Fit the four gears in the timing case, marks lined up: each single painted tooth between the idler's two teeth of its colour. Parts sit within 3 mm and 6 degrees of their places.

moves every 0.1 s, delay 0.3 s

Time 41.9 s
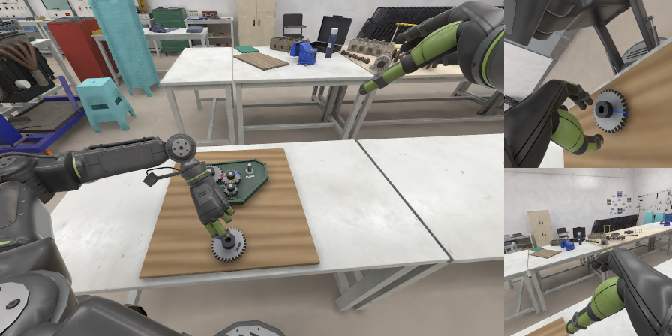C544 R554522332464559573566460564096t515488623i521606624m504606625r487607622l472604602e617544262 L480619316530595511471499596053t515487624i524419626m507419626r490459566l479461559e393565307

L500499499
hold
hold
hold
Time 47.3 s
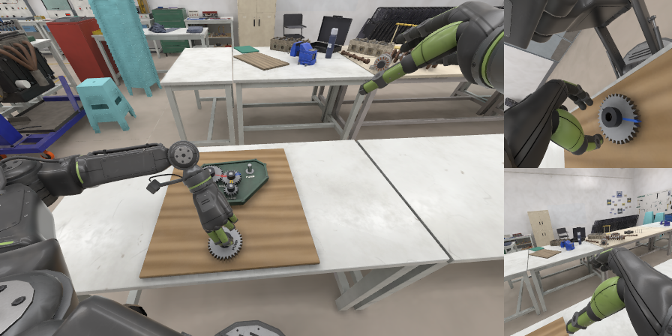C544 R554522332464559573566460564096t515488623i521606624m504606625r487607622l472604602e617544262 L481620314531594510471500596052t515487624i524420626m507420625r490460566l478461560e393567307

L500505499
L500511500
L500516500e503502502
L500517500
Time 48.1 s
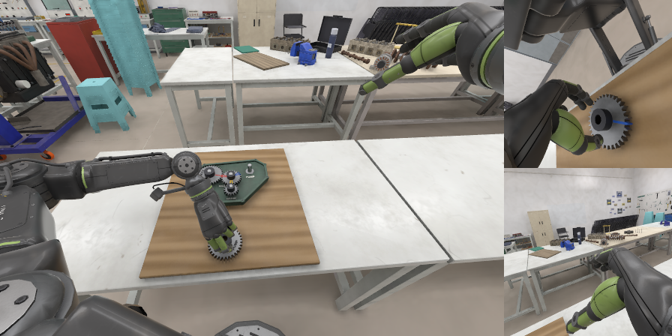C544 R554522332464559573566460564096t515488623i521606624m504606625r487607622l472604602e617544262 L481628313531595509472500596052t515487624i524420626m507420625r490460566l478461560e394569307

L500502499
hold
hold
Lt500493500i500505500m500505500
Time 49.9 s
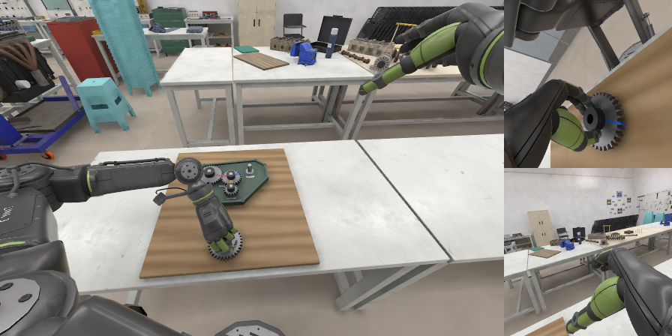C544 R554522332464559573566461564096t515488623i521606624m504606625r487607622l472604602e617544262 L481631313531595509472500596032t516477624i524429626m506431625r490460563l479461557e394570307

L503475506500494499500m500516493r500500497l500499498
L505467515500489500500i496521493l500499498
L508464530500485500500
L512469544500481500500r500499498l500499498
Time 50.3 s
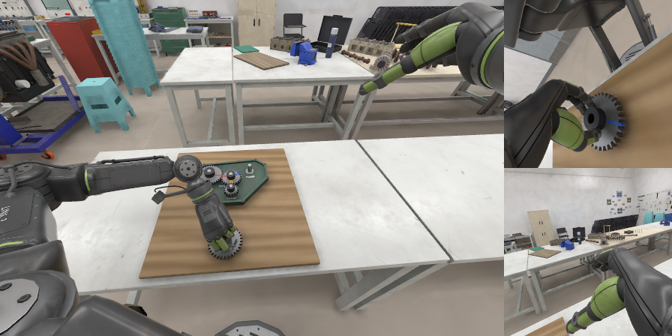C544 R554522332464559573566461564096t515488623i521606624m504606625r487607622l472604602e617544261 L481627314531595510468501595031t516477624i526430626m506432625r490460559l479460554e394568307

L515478554500479499500e515495515
L515486556501479499500e517496516
L515491557501479500500r499499499l500499499e520498517
L515494557501479500500e524502518
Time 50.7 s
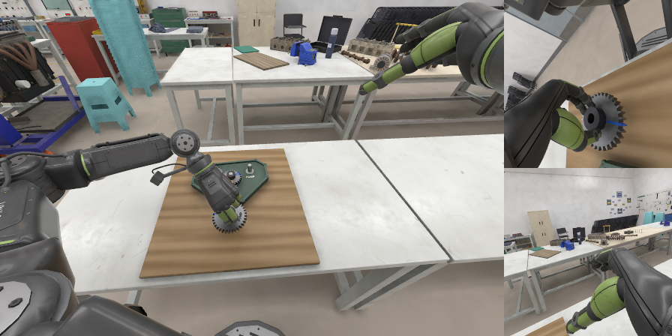C544 R554522332464559573566460564096t515488623i521606624m504606625r487607622l472604602e617544262 L486616332527595517444501583031t516477624i525430626m506432625r491459557l478459552e397566311

L515495556501479500500e526502518
L515496556501479500500r500498500e528500518
L516495557501479500500e531499518
L515495554502480500500e532499517
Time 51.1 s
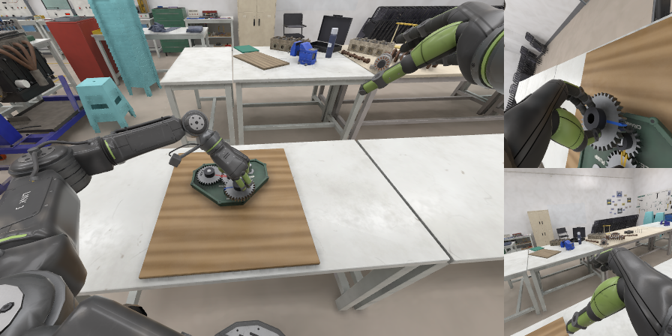C544 R553522331464559573566461564096t515488623i521606624m504606625r487607622l472604602e617544261 L492615358520595524422501562031t516477624i525430626m506432625r490459556l478458551e407566317

L512495542502484500500e527499513
L508494529501489499500e520497509
L504495513501494500500e511497505
Le504498502
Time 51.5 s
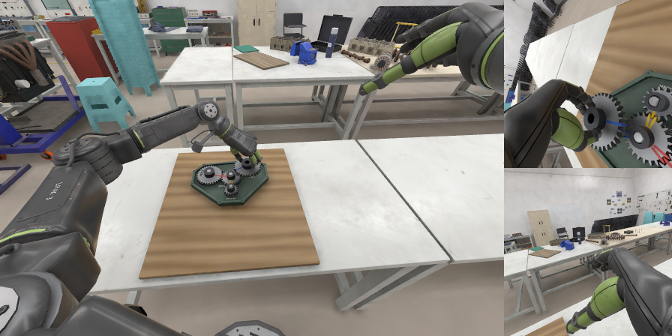C544 R553522331464559573566461564096t515488623i521606624m504606625r487607622l472604602e617544261 L498615378513595529408500540031t516477624i525430626m506432625r490457556l478458551e417566323

hold
hold
hold
hold
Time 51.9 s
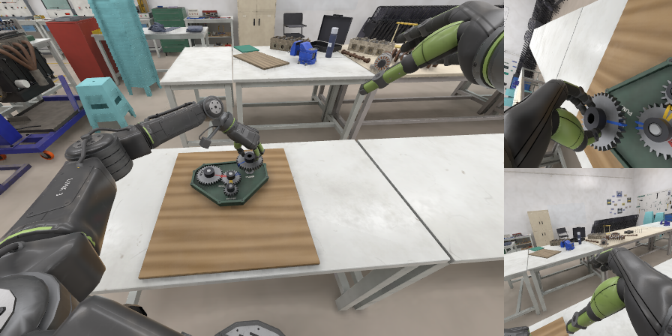C544 R553522331464559573566460564096t515488623i521606624m504606625r487607622l472604602e617543261 L499614384510595530405500533031t516477624i525430626m506432625r490457556l478458551e422565325

hold
L501495498
hold
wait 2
L500498499498499500500
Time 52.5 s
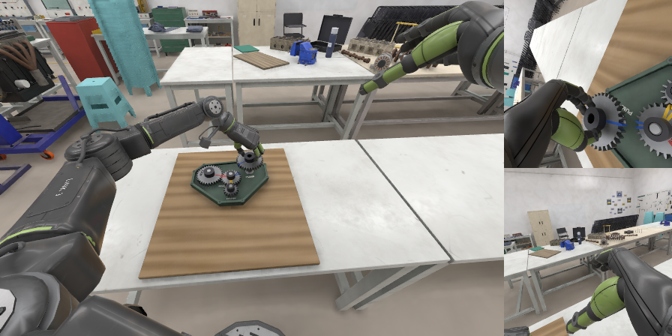C544 R553522331464559573566461564096t515488623i521606624m504606625r487607622l472604602e617543261 L499614384511595530406500533031t516477624i525430626m506432625r490457556l478458551e422565325

L500501500496498501500
L500503500495498501500
L500502500496498501500
L500502499
L500501498
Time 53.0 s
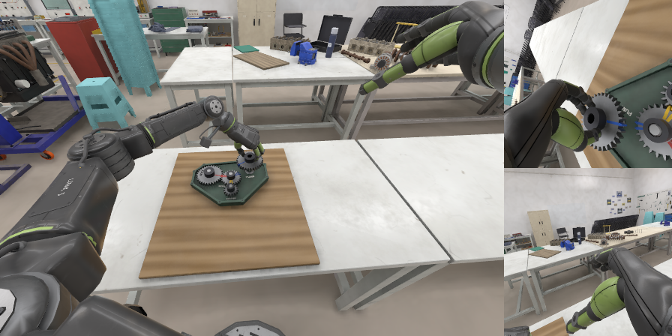C544 R553522331464559573566461564096t515488623i521606624m504606625r487607622l472604602e617543261 L499615384510596527405500531031t516477624i525430626m506432625r490457556l478458551e423565326

L500501498i496522492m499515494r500500499
L500501498
L500502498
L500503498
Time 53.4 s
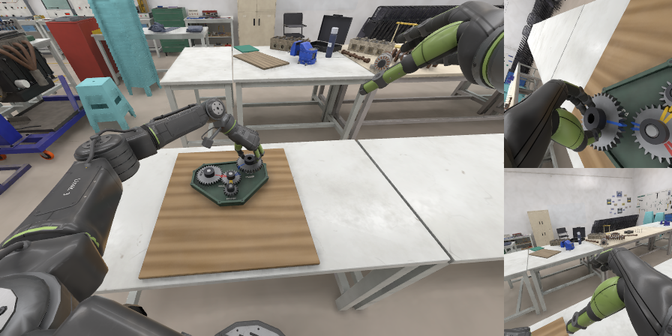C544 R553522331464559573566461564096t515488623i521606624m504606625r487607622l472604602e617543261 L499618385508597524405501530031t516477624i525430626m506432625r490457556l478458551e425566326

L500502498
L501500498
L501498498
hold
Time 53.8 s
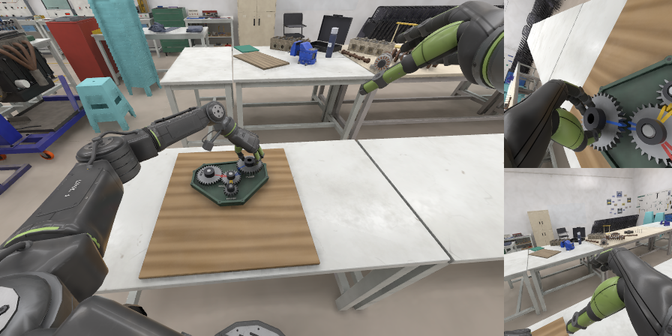C544 R553522331464559573566461564096t515488623i521606624m504606625r487607622l472604602e617543261 L499621385508597524405501530031t516477624i525430625m506432625r490457556l478458551e425568326

hold
hold
L500498498
L500501498
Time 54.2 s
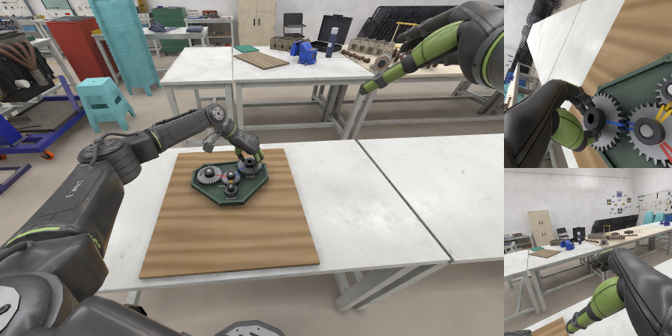C544 R553522331464559573566461564096t515488623i521606624m504606625r487607622l472604602e617543261 L499622385508597524405501530031t516477624i525430625m506432625r490457556l478458551e425568326

L500503498
L500502498
L500502498
L501501498
L501500498
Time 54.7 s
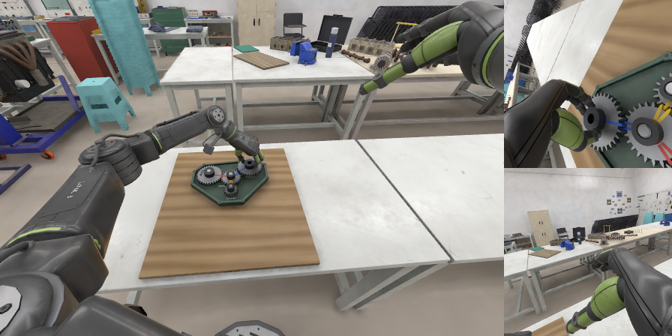C544 R553522331464559573566461564096t515488623i521606624m504606625r487607622l472604602e617544261 L499624384508597524405501530031t515477624i525430625m506432625r490457556l478458551e425570325

L500499498
L500498498
hold
hold
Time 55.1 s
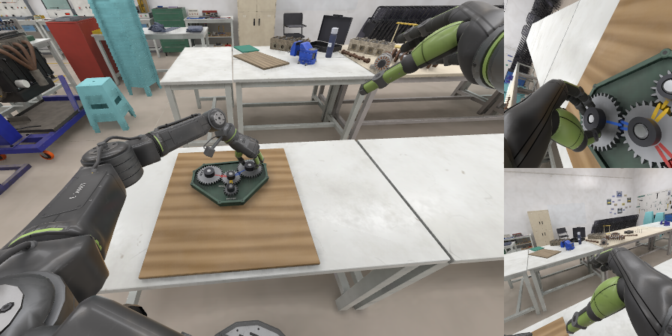C544 R553522331464559573566461564096t515488623i521606624m504606625r487607622l472604602e617543261 L499626384508597524405501530031t515477624i525430625m506432625r490457556l478458551e426571325

L500499498t501481495i498511497m501508497
Lt500499500i500501500m500501500
L500498498t500502500i500498500m500498500
Lt500504500i500496500m499496500
Lt500509500i500490500m500489500r500501502l500501501
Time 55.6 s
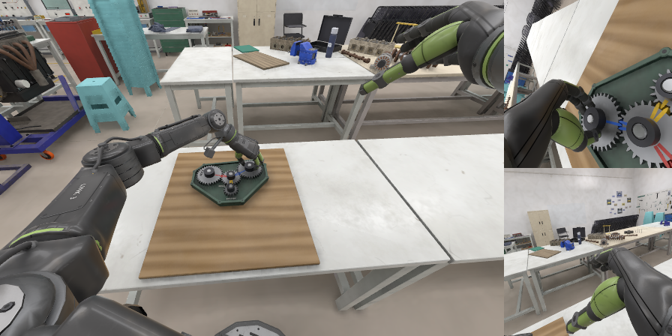C544 R553522331464559573566460564096t515488623i521606624m504606625r487607622l472604602e617544261 L499627385509597524405501530032t515478624i525430625m506432625r490457556l478458551e426571325

Lt500510500i499489500m500488500r500503503l501503503
L500500499t500506500i499494500m501493500r500502506l500501504
Lt500501500i499499500r500501504l500501503
Ll501501506
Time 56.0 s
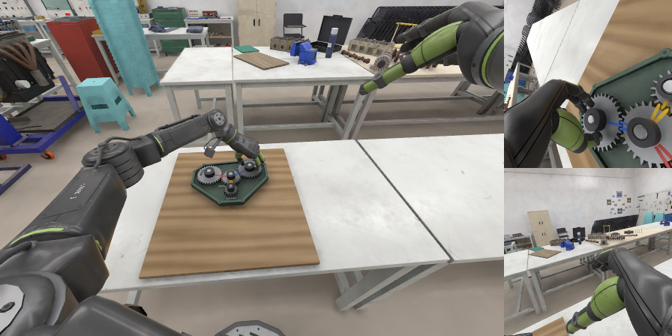C544 R553522331464559573566460564096t515488623i521606624m504606625r487607622l472604602e617544261 L499626385509597524405501530046t515484625i525422626m505424625r490458557l478459551e426571326

Lr500500502
L500495498t500499500r500500502
L500489498r500500502
L499476498501500500500r500500502e495487500
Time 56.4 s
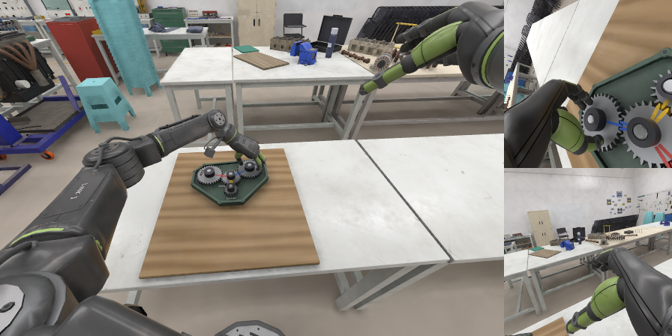C544 R553522331464559573566461564096t515488623i521606624m504606625r487607622l472604602e617544261 L499627385508597524405501530053t515488625i524419626m506419625r490460561l479461557e426571326

L497461498503499499500r500500502e489479500
L491451496504498499500r500500502
L480451493504497499500
L467459491505497498500
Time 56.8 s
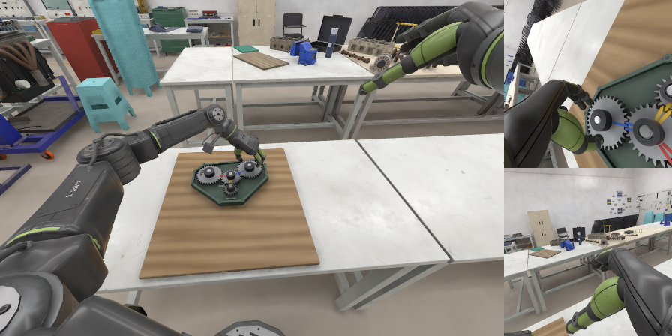C544 R553522331464559573566461564096t515488623i521606624m504606625r487607622l472604602e617544261 L499620384508596525405501530053t515487625i524419626m506420625r490460564l479461559e425569326

L454474489505497498500
L447486489505497498500
L445495489505497499500
L452499489504497499500
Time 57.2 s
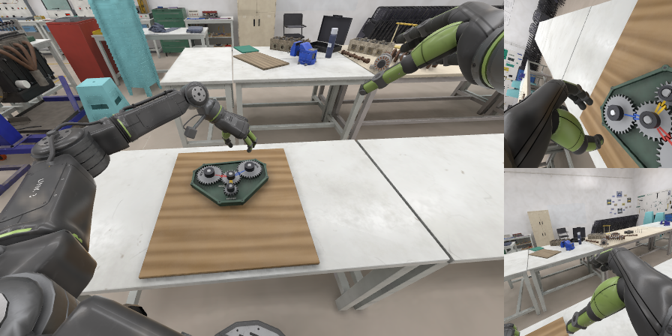C544 R553522331464559573566461564096t515488623i521606624m504606625r487607622l472604602e617544261 L485600382509594534403501525053t515487625i524419626m506420625r490460566l479461559e408560319

L465500491503498499500e476496478
L480500495
L493498498
hold
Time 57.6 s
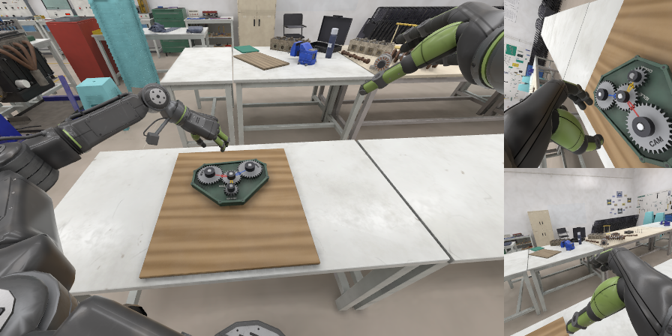C544 R554522332464559573566460564096t515488623i521606624m504606625r487607622l472604602e617544262 L465600379510591540402501521053t515487625i524419626m506420625r490460566l479461559e393559307

L501499499
hold
hold
hold
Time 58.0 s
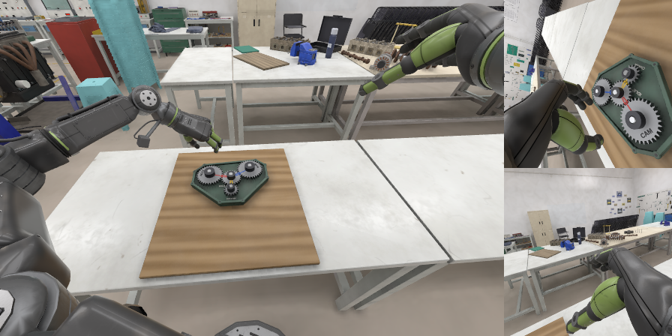C544 R554523332464559573566461564096t515488623i521606624m504606625r487607622l472604602e617544261 L463600378510591540402501521053t515487625i524419626m506420625r490460566l479461559e392559306

hold
hold
hold
hold
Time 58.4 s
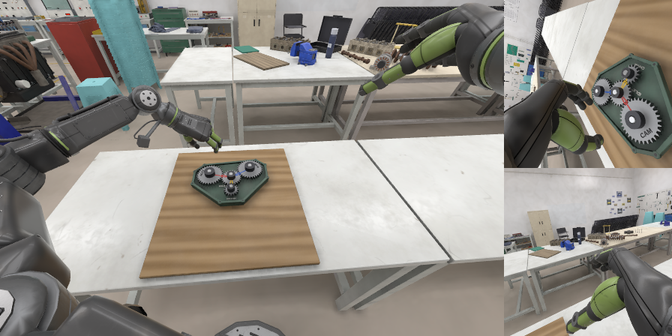C544 R554522332464559573566460564096t515488623i521606624m504606625r487607622l472604602e617544262 L463600378510591540402501521053t515487625i524419626m506420625r490460566l479461559e392559306

hold
hold
hold
hold
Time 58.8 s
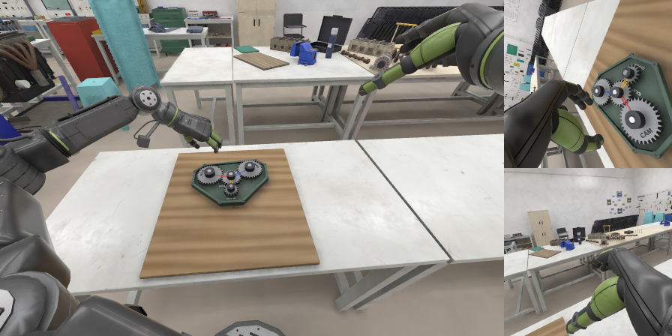C544 R554522332464559573566460564096t515488623i521606624m504606625r487607622l472604602e617544262 L463600378510591540402501521053t515487625i524419626m506420625r490460566l479461559e392559306

hold
hold
hold
hold
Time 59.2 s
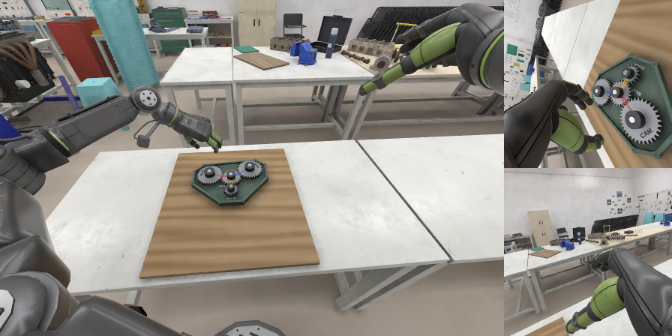C544 R554522332464559573566460564096t515488623i521606624m504606625r487607622l472604602e617544262 L463600378510591540402501521053t515487625i524419626m506420625r490460566l479461559e392559306

done
